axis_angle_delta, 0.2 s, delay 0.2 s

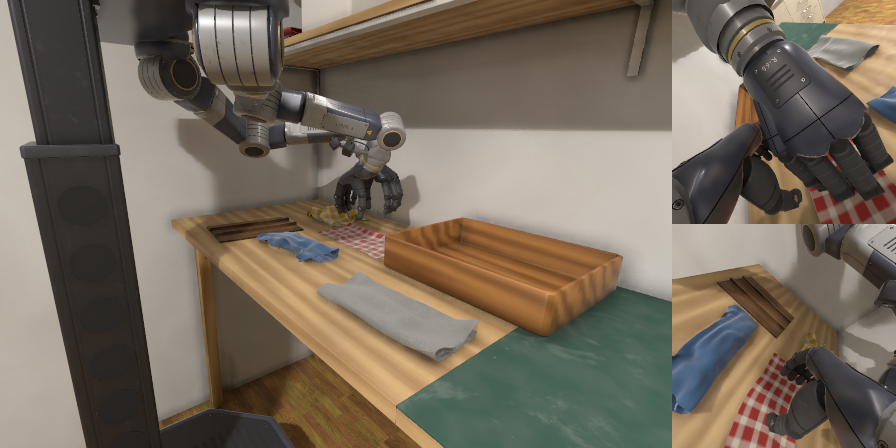R 456 24 850, 0 0 -100, -5 100 0, 57, tips 15 11 124, 21 82 125, 4 83 125, -13 83 121, -27 85 109. L 548 20 852, 0 0 -100, -5 100 0, 57, tips 15 -11 124, 21 -83 125, 4 -83 125, -13 -84 122, -28 -85 109. Base. Camera -116 -705 1070, 56 78 -27, 81 -58 1

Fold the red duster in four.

right position: -0.1 -0.1 -1.0; rotation: 0.21 -0.95 0.21 0.1; gripper: 5.7; thumb: 0.0 0.0 0.0; index: 0.0 0.0 0.0; middle: 0.0 0.0 0.0; ring: 0.0 0.0 0.0
left position: -0.1 -0.1 -1.0; gripper: 5.7; thumb: 0.0 0.0 0.0; index: 0.0 0.0 0.0; middle: 0.0 0.1 0.0; ring: 0.0 0.0 0.0; little: 0.1 0.1 0.0
